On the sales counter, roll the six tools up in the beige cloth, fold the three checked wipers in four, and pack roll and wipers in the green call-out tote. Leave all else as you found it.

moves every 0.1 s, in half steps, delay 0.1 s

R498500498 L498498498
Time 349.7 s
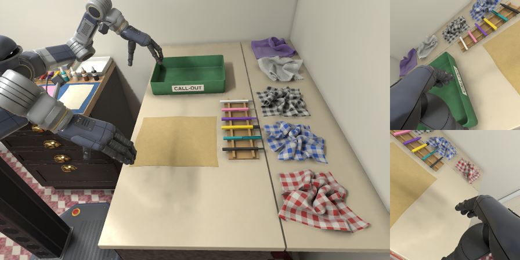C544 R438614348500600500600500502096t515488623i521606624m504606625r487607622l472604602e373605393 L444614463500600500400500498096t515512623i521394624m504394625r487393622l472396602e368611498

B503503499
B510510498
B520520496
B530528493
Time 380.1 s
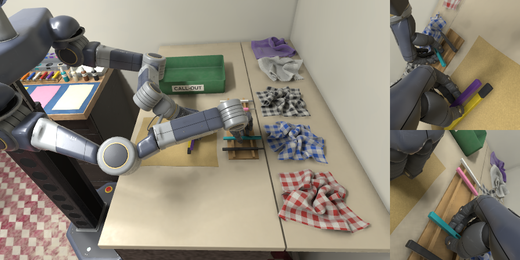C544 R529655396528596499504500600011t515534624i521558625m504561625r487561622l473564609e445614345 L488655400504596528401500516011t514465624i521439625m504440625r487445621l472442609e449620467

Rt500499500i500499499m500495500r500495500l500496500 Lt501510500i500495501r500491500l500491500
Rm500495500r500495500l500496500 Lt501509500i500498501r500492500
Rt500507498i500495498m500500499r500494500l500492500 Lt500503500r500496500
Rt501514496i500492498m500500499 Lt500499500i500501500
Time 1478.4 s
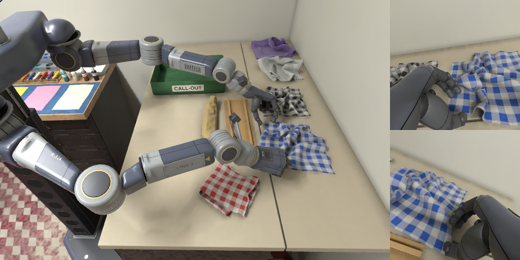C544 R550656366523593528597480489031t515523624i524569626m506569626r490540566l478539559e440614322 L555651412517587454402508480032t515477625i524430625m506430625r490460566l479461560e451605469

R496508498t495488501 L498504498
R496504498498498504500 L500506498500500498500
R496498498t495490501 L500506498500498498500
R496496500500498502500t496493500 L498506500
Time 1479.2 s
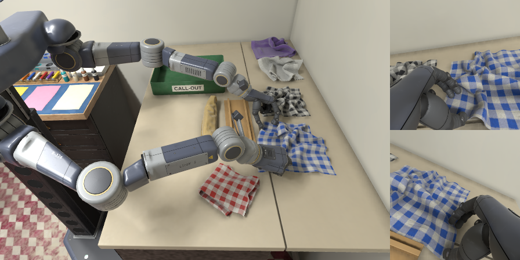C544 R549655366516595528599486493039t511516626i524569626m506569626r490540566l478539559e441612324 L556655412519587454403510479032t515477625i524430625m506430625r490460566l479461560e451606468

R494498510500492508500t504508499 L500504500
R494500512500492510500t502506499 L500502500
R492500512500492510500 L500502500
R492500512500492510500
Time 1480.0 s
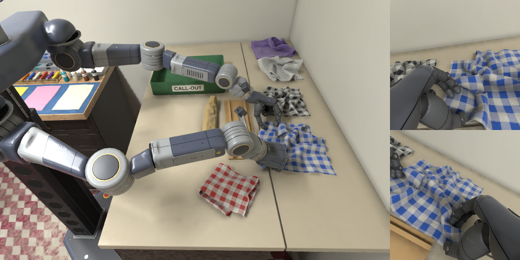C544 R547656370502596529600497503030t515524624i524569626m506569626r490540566l478539559e444610331 L558656412519587454403510478032t515477625i524430625m506430625r490460566l479461560e451608465

R496504500 L498500500
R494504500 L498500500
hold
R496500500 L494500500
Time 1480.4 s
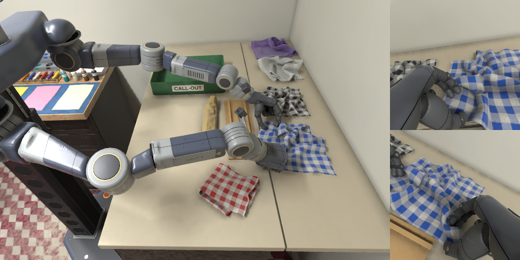C544 R547657370502596528600497503030t515524624i524569626m506570626r490540566l478539559e444610331 L559657412519587454403510478032t515477625i524430625m506430625r490460566l479461560e451608464

hold
R496500500
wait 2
R496502500 L496502500
R496504502 L496504498
L496506498
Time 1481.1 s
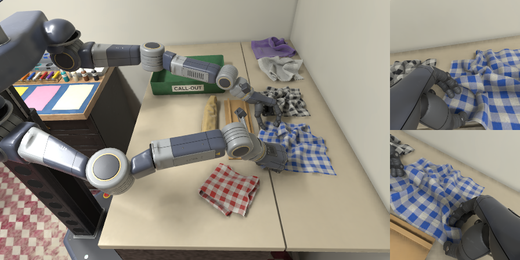C544 R547657370502596528600497503030t515524624i524569626m506569625r490540566l478539559e444610331 L558657412519587454403510478032t515477625i524430625m506430625r490460566l479461560e451608464

R496506502 L498506498500502502500
R496506502502500500500 L498508498t499501500
R496508502
R496508502500500500500
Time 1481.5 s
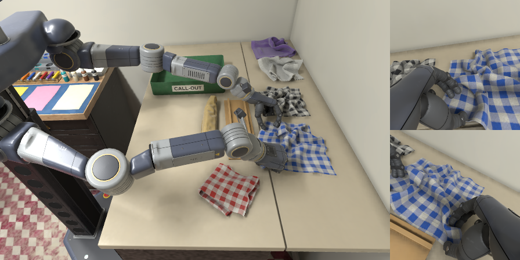C544 R547657370503596529600496503030t515524624i524569626m506569625r490540566l478539559e444611331 L559657412518587454403509479032t516476624i524430625m506430625r490460566l479461560e452609462

R496508502500500500500 L496508498500500502500
hold
hold
Rt500504500i500495500m500497501 Lt499497500i500504500m500504500
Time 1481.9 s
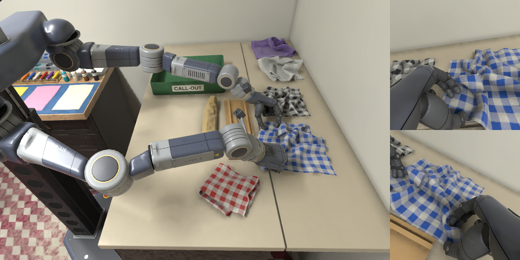C544 R547657370504596529600495503030t515524624i524569626m506569625r490540566l478539559e444611331 L559657412517587454403508479032t515476624i524430625m506429625r490460566l479461560e452609461

Ri500494500m500496500 L496510498t499496500i500505500
Rt500505500i500494500 Li500505500m500504500
R496506502t500504500i500494500m500495500 Lt499496500i500505500m500504500
Rt500504500i500494500 Lt499496500i500505500m500504501
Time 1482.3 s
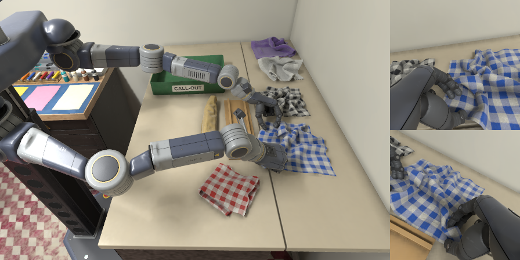C544 R547657370504596529600495503022t515528624i524563626m506567625r490540566l478539559e444611331 L559657411518587454403509479025t516473624i524435625m506432625r490460566l479461560e452609461

Rt500504500i500494500m500496501 L496510500t499496500i500505500
Rt500504500i500493500m500496501 Lt499496500i500506500m500504501
R494508500t500504500i500493500m500496501 Lt500496500i500506500m500505500
Rt500505500i500493499m500495500 L492512498t500496500i500506500
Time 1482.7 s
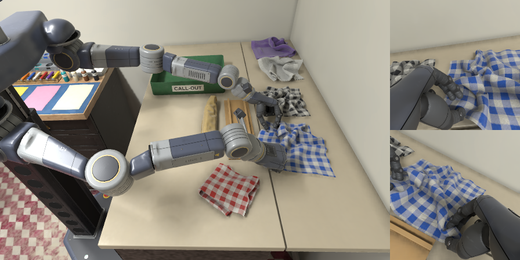C544 R547657370504596529600495503012t515533624i524556626m507563625r490540566l478539559e444611331 L559657412518587454403509479016t515469624i524441626m507435625r490460566l479461560e452609460

Rt500505500i500493499m500495500 Lt500496500i500506500m499505500
Rt500505500i500493499m500495500 Lt500496500i500506500m499505500
Rt500505500m500495500 Lt500495500i500506499m499505500
Rt500506500m499495500 Lt500495500i500506498m499505500
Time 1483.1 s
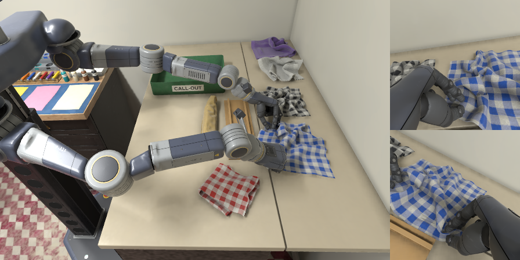C544 R547657370504596529600495503002t515537625i525549625m507558625r490540566l478539559e444611331 L559657411518587454403509479007t515464624i524448626m507437625r490460566l479461560e452609460

Rt500507499m499495500 L492514498t500495500m499505500
Rt501509499m500496500 Lt500495500m499505500
Rt501506499m500496500 Lt500494500m500506500
Rt501503499i498499500m500496500 L492514498t500493500
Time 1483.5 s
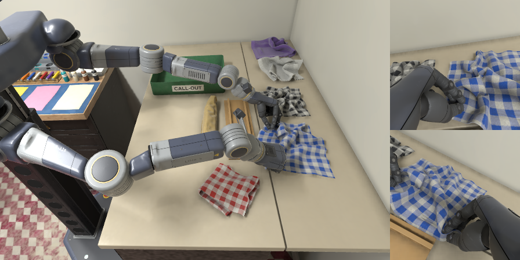C544 R547657370504596529600495503000t514540626i526550626m506554625r490540566l478539559e444611331 L559657411518587454403510479000t515460625i525451625m507439626r490460566l479461560e452609460

Rm500495500 Lm500506500
R498508502m500497500 Lt500494499m499506500
Rt501512496i498495498m499497498 Li499499501m499506500
Rm499497498r500500499l501501499 Lm499507500
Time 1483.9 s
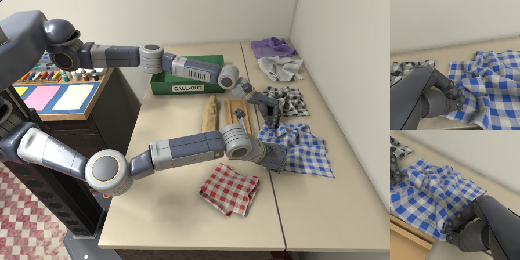C544 R547657370504596529600495503000t514539626i524551626m507552626r490540566l478539559e444611331 L559657411518587454403510479000t514457626i525451625m507443626r490460566l479461560e452609460

Ri499495498r500500498l501501498 Lm499507499
Lt501497499m499507499
Rt502513496i498493498r500500498 L490516498m499508499
R496508500t502514496m500495498l500500499 L490514500
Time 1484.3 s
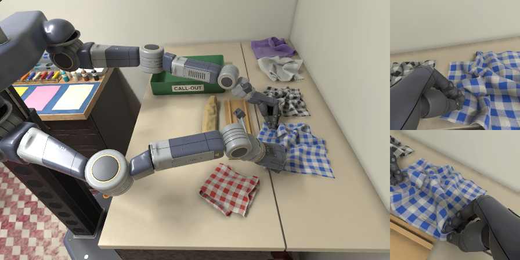C544 R547657370504596529600495503000t514540625i525551626m506552625r490540564l479540557e444611331 L559657411518587454403510479000t514456625i524448626m507445626r490460566l479461560e452609460

Rt502515495i497493497r500501498l500500499 Lm500508499
Rt502516494i497492497m500494497l500500499 Lt502482494i497509497m499509495r500500499l500500499
Rt502513496i498493498m499495498l500500499 Lt504468486i495516493m498516490r500500497l500500497
R496510502t502510497i499494498m499496499 Lt506457476i493521489m497521486l501500497
